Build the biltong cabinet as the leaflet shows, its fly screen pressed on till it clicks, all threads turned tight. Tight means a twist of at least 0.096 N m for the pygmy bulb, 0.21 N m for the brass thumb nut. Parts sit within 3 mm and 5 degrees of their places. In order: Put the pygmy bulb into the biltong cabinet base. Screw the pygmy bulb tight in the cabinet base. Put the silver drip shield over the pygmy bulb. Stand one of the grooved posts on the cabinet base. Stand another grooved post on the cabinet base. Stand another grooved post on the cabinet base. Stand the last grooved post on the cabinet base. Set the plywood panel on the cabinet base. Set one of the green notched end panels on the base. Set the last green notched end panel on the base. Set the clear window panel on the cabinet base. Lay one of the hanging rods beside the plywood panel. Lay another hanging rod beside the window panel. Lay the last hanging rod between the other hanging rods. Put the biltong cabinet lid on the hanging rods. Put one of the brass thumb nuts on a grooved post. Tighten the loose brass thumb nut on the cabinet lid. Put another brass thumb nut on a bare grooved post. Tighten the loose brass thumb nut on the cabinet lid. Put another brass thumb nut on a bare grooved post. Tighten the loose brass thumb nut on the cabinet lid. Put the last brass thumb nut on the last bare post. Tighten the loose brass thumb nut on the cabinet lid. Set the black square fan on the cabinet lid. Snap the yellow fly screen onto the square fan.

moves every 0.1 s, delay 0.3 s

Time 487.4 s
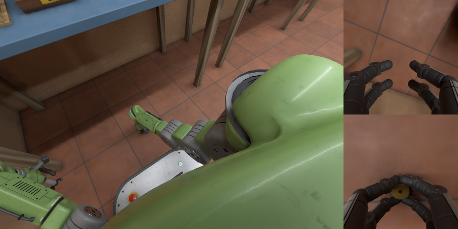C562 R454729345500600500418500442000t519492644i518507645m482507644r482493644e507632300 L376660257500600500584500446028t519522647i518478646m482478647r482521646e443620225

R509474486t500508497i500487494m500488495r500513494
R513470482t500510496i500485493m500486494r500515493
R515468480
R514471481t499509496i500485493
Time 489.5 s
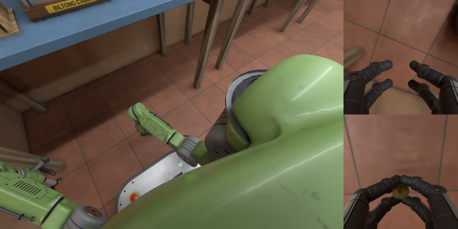C562 R464703331500600500418500442000t519494645i518506645m482506644r482494645e525636285 L376660257500600500584500446028t519522647i518478646m482478647r482521646e442620225

R500471500e499476500 L500470500e499474500
R500475500e499477501 L501475500e500476500
R500476500e499477501 L501476500e500477500
R500477500e499477500 L500477500e500477500
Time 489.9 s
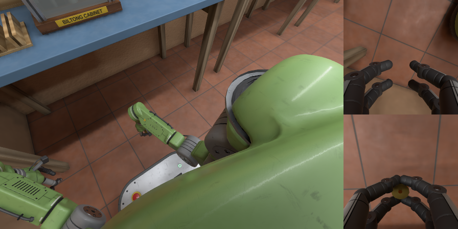C562 R464701331500600500418500442000t519494645i518506645m482506644r482494645e525635285 L376659257500600500584500446028t519522647i518478646m482478647r482521646e442619225

R500477500e499477500 L500476499e500477500
R500477500e500477500 L500477499e500478500
R500476500e500477500 L500476500e500477500
R501476500e500477500 L500476500e500477500
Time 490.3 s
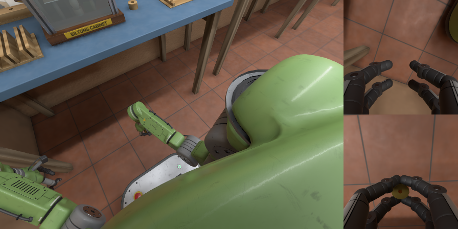C562 R464701331500600500418500442000t519494645i518506645m482506644r482494645e525635285 L376658257500600500584500446028t519522647i518478646m482478647r482521646e442619226

R501478500e500477500 L501478500e500478500
R500478500e499477500 L501478500e500478500
R500476500e499477500 L501476500e500477500
R500474500e500477500 L500475499e500476500
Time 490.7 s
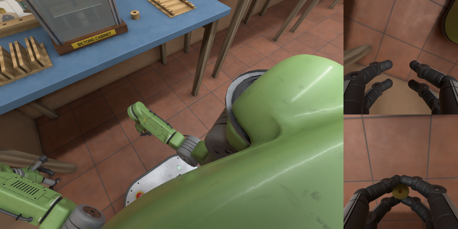C562 R464701331500600500418500442000t519494645i518506645m482506644r482494645e525635285 L376658257500600500584500446028t519522647i518478646m482478647r482521646e442619225

R501477500e500477500 L500477499e500478500
R501478499e500477500 L501477500e500478500
R500477499e500477500 L501476500e500477500
R500476500e499477500 L500476500e500477500
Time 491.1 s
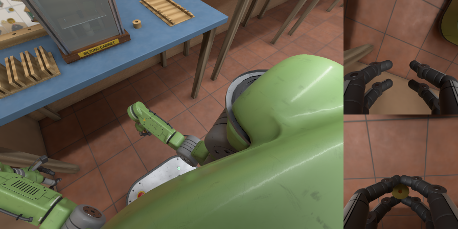C562 R464700331500600500418500442000t519494645i518506645m482506644r482494645e525635285 L376658257500600500584500446028t519522647i518478646m482478647r482521646e442619225

R500476500e499477501 L500477499e500477500
R501476500e499477500 L501477500e500477500
R500477500e500477500 L501477500e500478500
R501478500e499478500 L501477500e500478500
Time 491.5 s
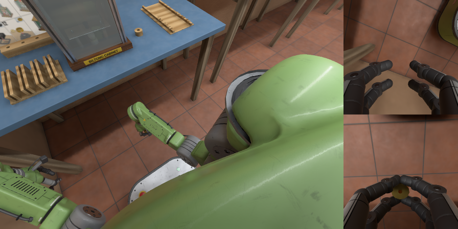C562 R464701331500600500418500442000t519494645i518506645m482506644r482494645e525635285 L376658257500600500584500446028t519522647i518478646m482478647r482521646e442619225

R500477500e499478500 L500476499e499478500
R500478500e499478500 L500478499e500479500
R500478500e500478500 L500478500e500478500
R501477500e500478500 L501477500e500477500
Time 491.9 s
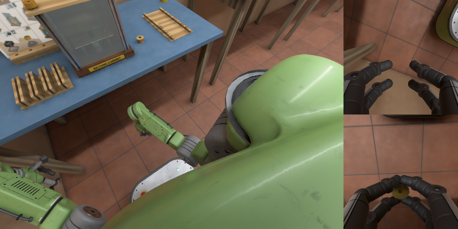C562 R464701331500600500418500442000t519494645i518506645m482506644r482494645e525635285 L376658257500600500584500446028t519522647i518478646m482478647r482521646e443619225

R501476500e500478500 L501477500e500478500
R501478499e500478500 L501478500e500479500
R500478499e499478500 L501478500e500478500
R500479500e499478500 L501478499e500479500
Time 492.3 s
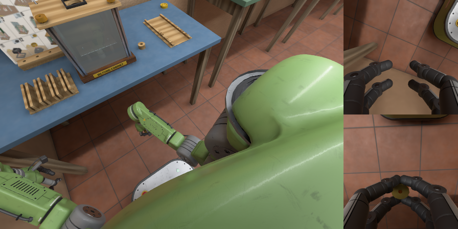C562 R464701331500600500418500442000t519494645i518506645m482506644r482494645e525635285 L376658257500600500584500446028t519522647i518478646m482478647r482521646e442619225

R500481500e499479501 L501481499e500481500
R501485500e499481500 L500485500e500483500
R501488499e500486500 L500488500e500487500
R501491499e500491500 L501491500e500492500
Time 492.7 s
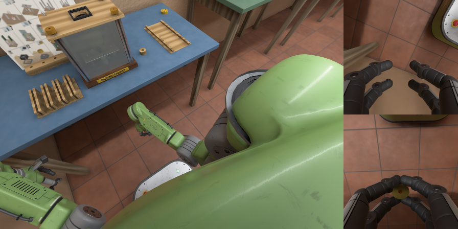C562 R464701331500600500418500442000t519494645i518506645m482506644r482494645e525635285 L376659257500600500584500446028t519522647i518478646m482478647r482521646e443619225

Rt499507497i500488494m500489495r500512494
Rt499506498i500489496m500491497r500510496
R500499500m500491496
Rr500511495
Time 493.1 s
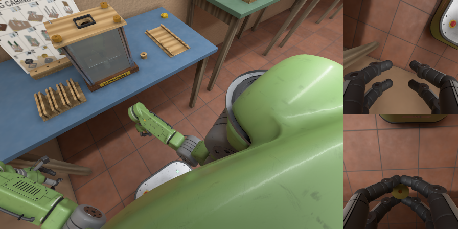C562 R464702331500600500418500442000t519494645i518506645m482506644r482494645e525635285 L376660257500600500584500446028t519522647i518478646m482478647r482521646e443620225

Ri500488495m500490496
hold
R501498500 L501497499
R501495500e500496500 L501495500e500496500
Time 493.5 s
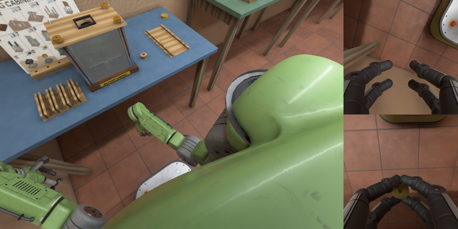C562 R464702331500600500418500442000t519494645i518506645m482506645r482493645e525635285 L376660257500600500584500446028t519522647i518478646m482478647r482521646e443619225

R501491500e499492500 L500492500e499492500
R500488500e499488500 L500488500e499488500
R500485499e499485500 L501484499e500485500
R500481499e500482500 L501481499e500482500
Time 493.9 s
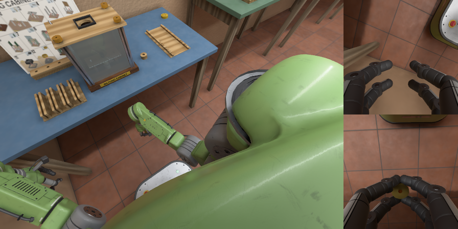C562 R464702331500600500418500442000t519493646i518506646m482506645r482493645e525635285 L376659257500600500584500446028t519522647i518478646m482478647r482521646e443619225

R501478500e500481500 L501478499e499480500
R501475500t499509496i500486493m500488494r500514494e500480500 L501475500e499478501
R501476500i500485492m500487493r500515493e500479500 L501476500e499478500
R501478500t499511495i500483491m500485492r500517492e499479500 L501478500e500479500
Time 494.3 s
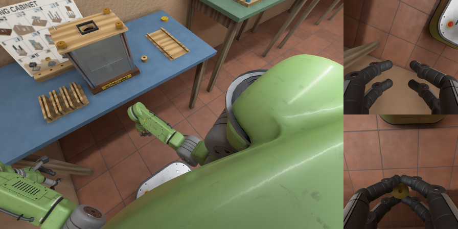C562 R464702331500600500418500442000t519493646i518506646m482506645r482493645e525635285 L376659257500600500584500446028t519522647i518478646m482478647r482521646e443619225

R501478500i500482491m500484492r500518491e499479500 L501478499e500479500
R500478500e499479500 L500478499e500479500
R500478500t499510495e499479500 L500479499e499479500
R501478499e499479500 L501478500e499479500
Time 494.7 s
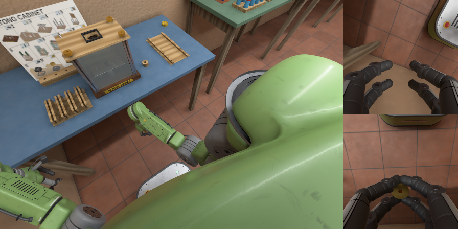C562 R464701331500600500418500442000t519494645i518506645m482506645r482494645e525635285 L376658257500600500584500446028t519522647i518478646m482478647r482521646e443619225

R501478499e500479500 L501478500e500479500
R501479500e499479500 L501479500e500479500
R500478500e499479501 L501478499e500479500
R500479500e499479501 L501478499e500480500
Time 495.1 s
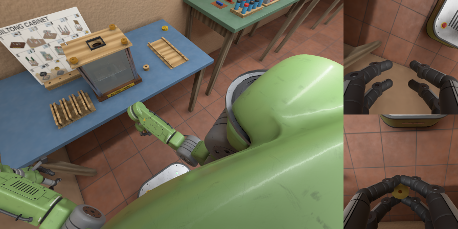C562 R464700331500600500418500442000t519495645i518504645m482506645r482494645e525635284 L376658257500600500584500446028t519522647i518478646m482478647r482521646e443619225

R501480500e499480500 L501479500e500480500
R501480500e500480500 L501480500e499480500
R501479499e500480500 L501480500e499480500
R501479499e499480500 L501480499e499480500
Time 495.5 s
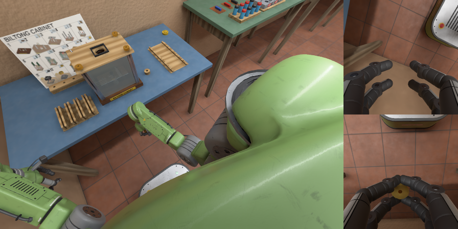C562 R463700331500600500418500442000t519495645i518504645m482506645r482494645e525635285 L376658257500600500584500446028t519522647i518478646m482478647r482521646e443619225

R501479500e499480501 L501479499e500480500
R500479500e499480501 L501479499e499480500
R500480500e499480501 L501479500e499480500
R501480499e499480500 L500479500e499480500
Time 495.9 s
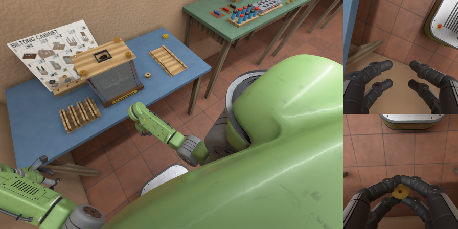C562 R464700331500600500418500442000t519495645i518504645m482506645r482494645e525635284 L376658257500600500584500446028t519522647i518478646m482478647r482521646e443619225

R501479499e500480500 L500479500e499480500
R501479500e500480500 L501480499e500481500
R501480500e499480501 L501480499e500481500
R501481499e499480501 L501480499e500481500
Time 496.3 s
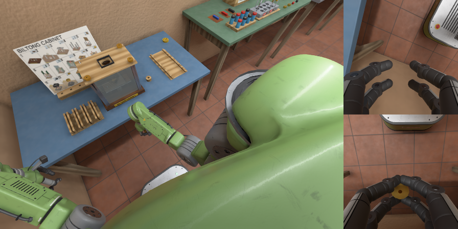C562 R464701331500600500418500442000t519495645i518504645m482506645r482494645e525635284 L376658257500600500584500446028t519522647i518478646m482478647r482521646e443618225

R501479499e499480500 L501479500e500480500
R501479500e499480500 L501479500e500480500
R501479500e499480501 L501479500e500479500
R501479500e499480501 L501479499e500479500
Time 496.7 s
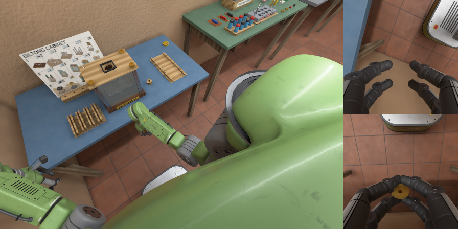C562 R464701331500600500418500442000t519495645i518504645m482506645r482494645e525635284 L376658257500600500584500446028t519522647i518478646m482478647r482521646e443619225

R501478500e499480500 L501479499e500480500
R501481499e499480500 L501481499e500482500
R500480499e499480500 L501480500e500481500
R500479499e499480501 L501479500e500480500
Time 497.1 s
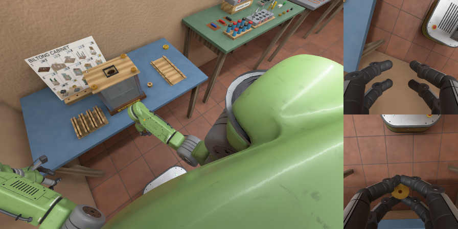C562 R464700331500600500418500442000t519495645i518504645m482506645r482494645e525635284 L376658257500600500584500446028t519522647i518478646m482478647r482521646e443618225

R501479500e499480501 L501479500e500480500
R501480500e500480500 L501479499e500480500
R501480500e500480500 L501479499e500480500
R501479499e499480500 L501479499e500480500
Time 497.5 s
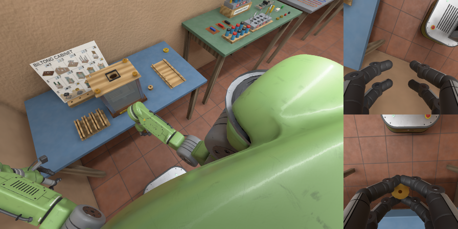C562 R463700331500600500418500442000t519495645i518504645m482506645r482494645e525635284 L376658257500600500584500446028t519522647i518478646m482478647r482521646e443618225

R501481499e499481500 L501481500e500482500
R501484500e499482501 L501484500e500484500
R501488500e499484501 L501488499e500487500
R501492499e499489501 L501492499e500491500
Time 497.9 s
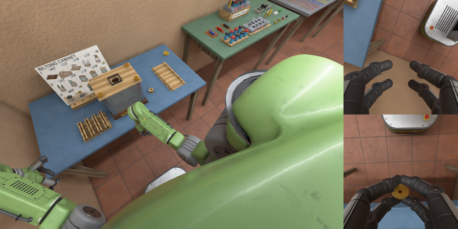C562 R464700331500600500418500442000t519495645i518504645m482506645r482494645e525635284 L376658257500600500584500446028t519522647i518478646m482478647r482521646e443618225

R501495499 L502495500
hold
Rt499508496i500486493m500487494r500515493
Rt499506497i500489495m500489495r500512495 L501499499
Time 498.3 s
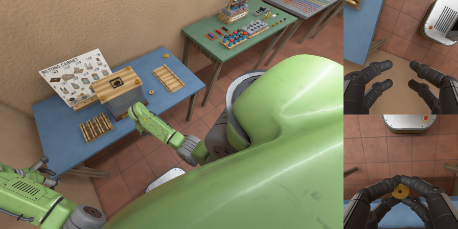C562 R464702331500600500418500442000t519495645i518504645m482506645r482494645e525635285 L376660257500600500584500446028t519522647i518478646m482478647r482521646e443619225

hold
hold
R498496501500502500500 L500497501500496500500
R492490504500503500500 L497495504500491500500e494495503
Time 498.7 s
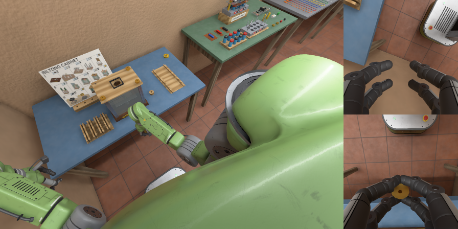C562 R464702331500600500418500442000t519495645i518505645m482506645r482493646e525635284 L376659257500600500584500446028t519522647i518478646m482478647r482521646e443619225

R483481510500505500500 L493491508500483500500e490491505
R474471516500508500500e474489518 L490487511500475500500e487488508
R466464520500511500500 L489486512500473500500e487488508
R461459522500512500500e479488515 L490487512500476501500e488489508
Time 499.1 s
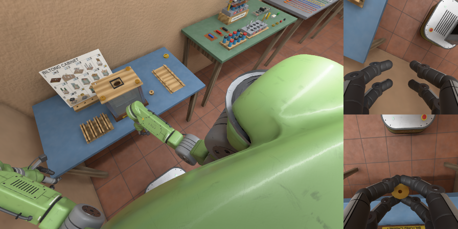C562 R461700333500600500417500445000t519495645i518505645m482506645r482493646e524635286 L375659258500600500589500454028t519522647i518478646m482478647r482521646e442619226

R459455523500512500500t499507497i500487494r500514494e460476527 L493489508500481501500e491493506
R459456522499512499500t499509496i500486493m500486494r500516493e457470529 L497493504501488500500e494498504
R459454523500513500500t499510495i500484491m500484492r500518491e458464528 L499495502501494501500e496499502
R460456523500513500500t499511495i500483491r500518491e460461527
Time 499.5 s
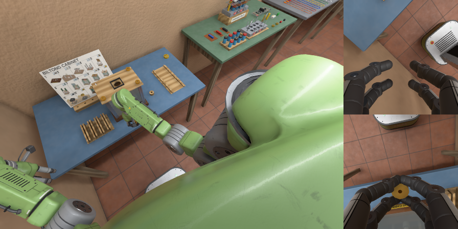C562 R446685341499600501409499459000t519495645i518505645m482506645r482493646e512629294 L371654263500600499599500489028t519522647i518478646m482478647r482521646e437614229

R461456523500512501500m500483491e461457526 L501498499500499500500
R464459521501511501500i500483491
R469464518501510501500
R475471514500508501500 L502499500
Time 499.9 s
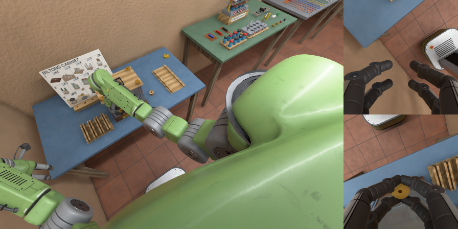C562 R428666351501600499403500477000t519496645i518505645m482506645r482494646e494614306 L370653264500600500600500497028t519522647i518478646m482478647r482521646e435613230

R483479510500506501500
R490485506
R497492503501501501500t499508496i500485493m500486493r500516492
R500496501t499506497i500488495m500489495r500513494
